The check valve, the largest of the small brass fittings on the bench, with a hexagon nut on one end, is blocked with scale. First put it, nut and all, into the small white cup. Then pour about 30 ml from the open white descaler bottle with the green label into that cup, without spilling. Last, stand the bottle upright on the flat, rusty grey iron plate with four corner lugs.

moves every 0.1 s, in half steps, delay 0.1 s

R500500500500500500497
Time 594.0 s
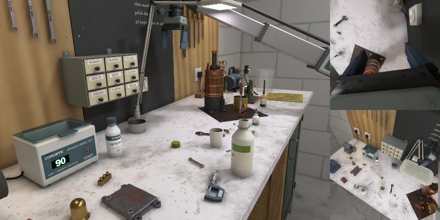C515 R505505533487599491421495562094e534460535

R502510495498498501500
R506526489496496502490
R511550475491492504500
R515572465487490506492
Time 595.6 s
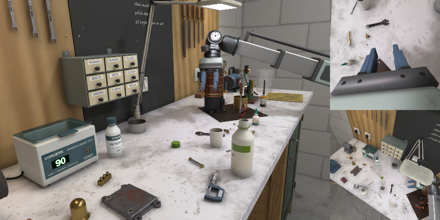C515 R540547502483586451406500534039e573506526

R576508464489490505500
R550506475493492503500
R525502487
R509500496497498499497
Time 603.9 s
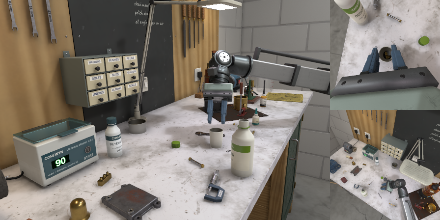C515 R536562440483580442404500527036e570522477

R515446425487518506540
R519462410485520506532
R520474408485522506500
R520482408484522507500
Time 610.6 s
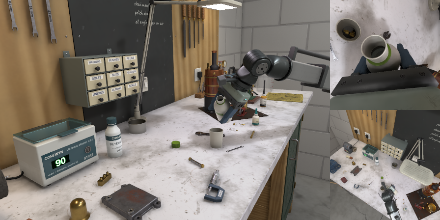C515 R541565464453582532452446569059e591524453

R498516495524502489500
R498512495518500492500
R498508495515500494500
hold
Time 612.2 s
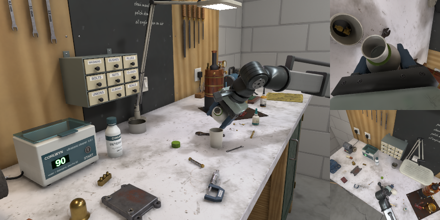C515 R540570463460578549448437558059e586530444

R506514515518500492500
R506514515524500489500
R505508511526500489500
R504506509526500489500
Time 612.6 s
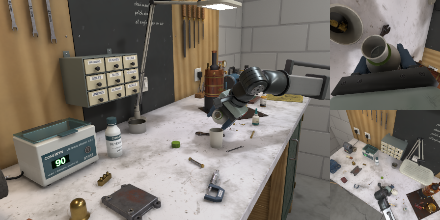C515 R541572465463575555446434552059e585534442

R503504507524500489500
R502498505524500489500
R502496504524500489500
R501496502516500493500
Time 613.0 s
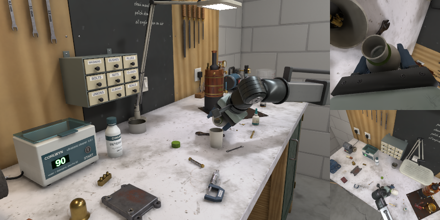C515 R542573467469565570439430538059e582539437

R503498501509500496500
R501498502505500498500
hold
R500498500
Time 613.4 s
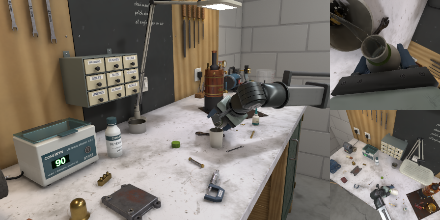C515 R542572468471560575437430532059e581541434

hold
R500498500502500499500
R500498500
hold
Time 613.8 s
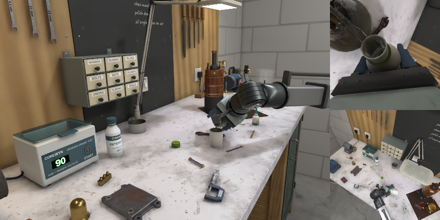C515 R542572468472559575437430532059e581541434

hold
R500498500502500499500
hold
hold
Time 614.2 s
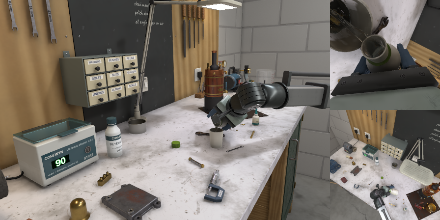C515 R542572468472559576436429531059e581541434

R500498500502500499500
hold
hold
R501502497496500502500
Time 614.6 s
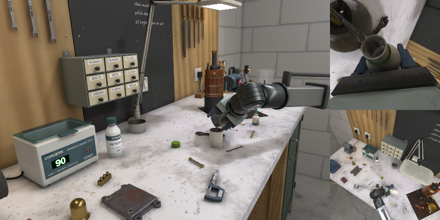C515 R542572468472558577436429530059e580541434

R500504496489500505500
R497506493478500510500
R496504491471500513500
R495502489469500514500
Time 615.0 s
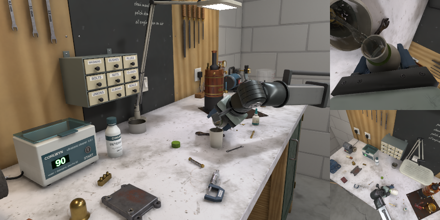C515 R541573467470563572438430536059e581540435

R494498487471500513500
R494490487472500510500
R495484489475500509500
R497484493482500508500
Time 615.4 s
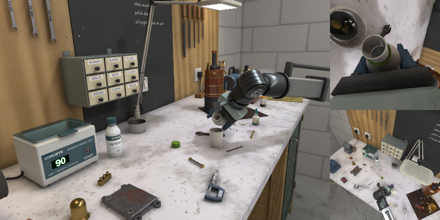C515 R540572464464574557445434551059e584534441

R498488495489500505500
R499492498
hold
hold
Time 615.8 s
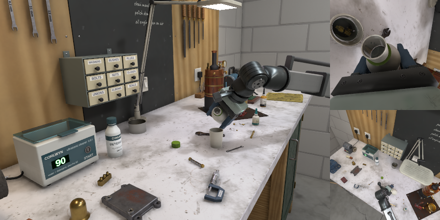C515 R540570463461578550447437557059e585530444

hold
hold
hold
R499494498493500503500
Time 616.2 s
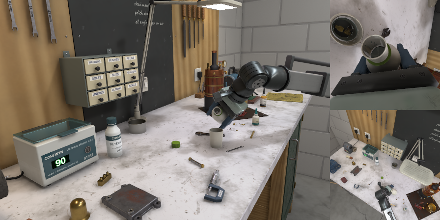C515 R540570463461578550447437557059e585530444

R499488498484500507500
R501480497474500511500
R497474493469500514500
R487466480465498515500
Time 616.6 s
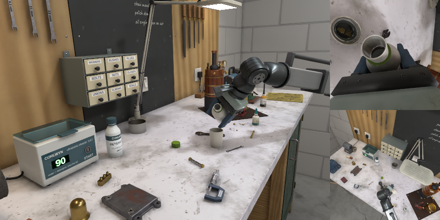C515 R540568463458580544449440562059e587526448

R476460465464494514500
R460452443465490511500
R448448427468488507500
R439452417470486507500
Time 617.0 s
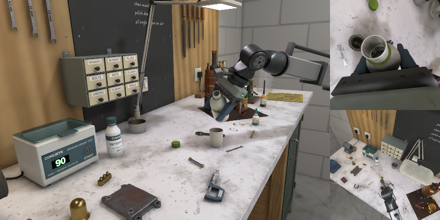C515 R535559456448584518453454575059e587518453

R437458412468484507500
R434468409468482506500
R435474406466482506500
R434482405466482506500
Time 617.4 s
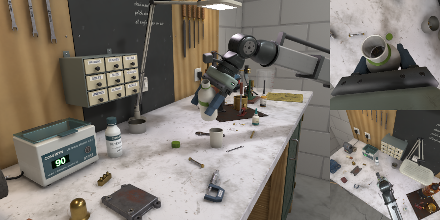C515 R522550437444583493446470578059e576510449

R433490403466482508500
R431502404466484508500
R434510405466484506500
R440518415468484506500
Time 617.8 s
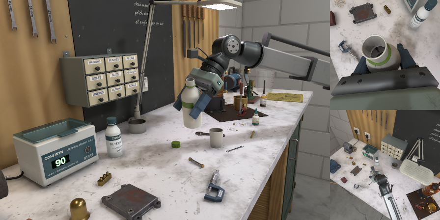C515 R507548417442574467437486577059e563512444

R446524423472486506500
R460520443478490505500
R474514461486492504500
R488506483
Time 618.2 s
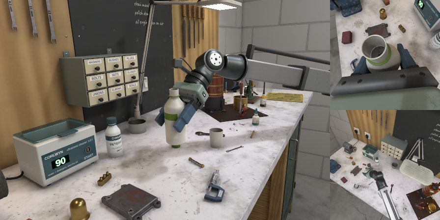C515 R496552401444563447431499572059e551520439

hold
R502500499
hold
hold
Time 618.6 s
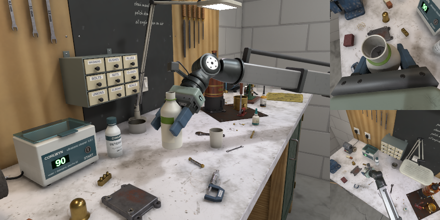C515 R494553399444562444429500571059e550522439

hold
R490502487
R479506472
R464510448
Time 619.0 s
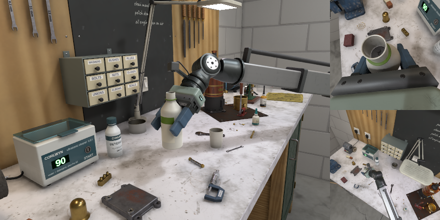C515 R494553398444562444429500571059e549522438

R454510435
R444514424
R443514420
R443514416498500501500
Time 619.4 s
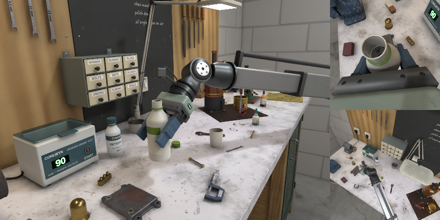C515 R484555385444562445429500571059e539524426

R443514420
R450524426
R460530443
R476538467
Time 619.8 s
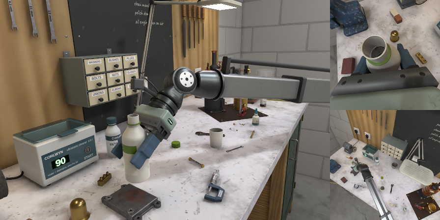C515 R473559368444561444429500571059e527528410

R493538490
R500532500
R503518501
R500506500
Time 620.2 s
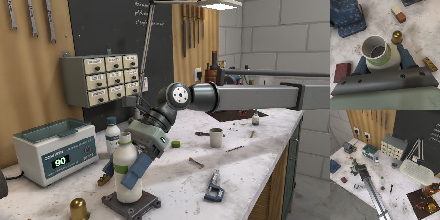C515 R470566364444561444429500571059e524535406

R500502500
hold
hold
R500502500500500500525
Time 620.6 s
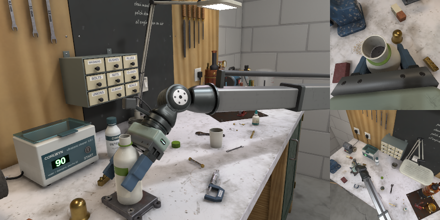C515 R470568364444561444429500571059e524535406

hold
hold
hold
hold
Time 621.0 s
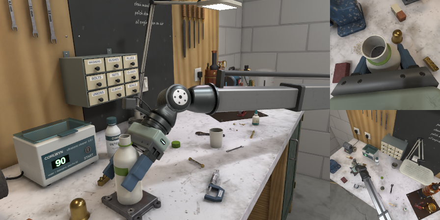C515 R470568364444561444429500571063e524535406

hold
hold
hold
R505494507
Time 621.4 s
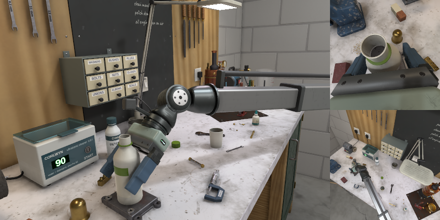C515 R470568364444561444429500571084e524535406

R515482515
R527468527
R539456539
R548446549
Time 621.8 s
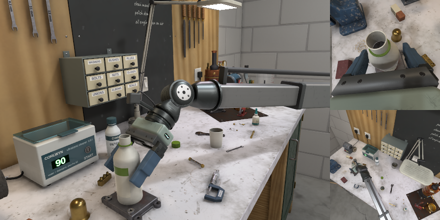C515 R473564367444561444429500571084e527532409

R554440553
R553436555
R552436553
R544446544
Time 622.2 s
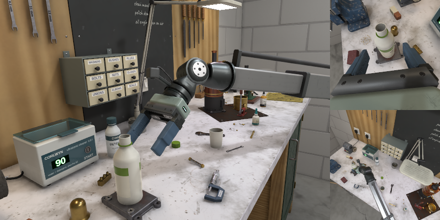C515 R484552378444561444429500571084e538521420

R531464530
R517478519
R505490507
hold
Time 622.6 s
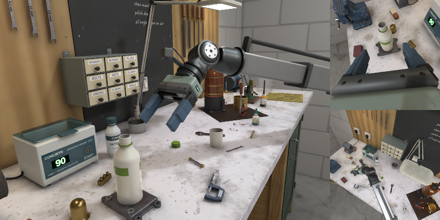C515 R491543385444561444429500571084e545514426

hold
R500502500
hold
hold
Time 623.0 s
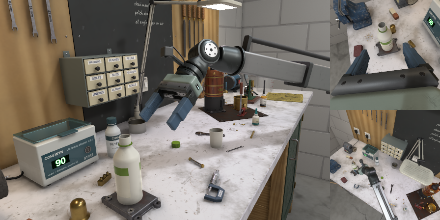C515 R491543385444561444429500571084e545513426

hold
hold
hold
hold
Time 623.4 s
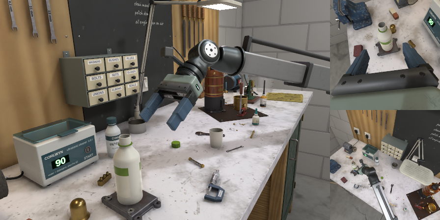C515 R491543385444561444429500571084e545513426

hold
hold
hold
hold
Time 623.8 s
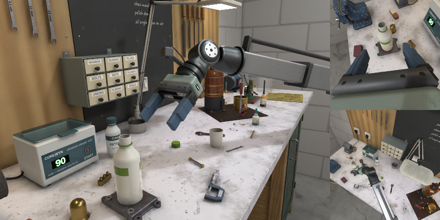C515 R491543385444561444429500571084e545513426

hold
hold
hold
hold
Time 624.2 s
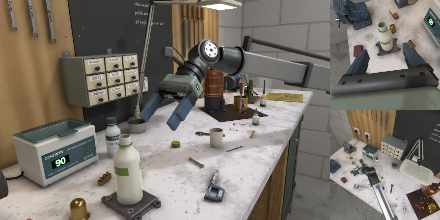C515 R491543385444561444429500571084e545513426

done
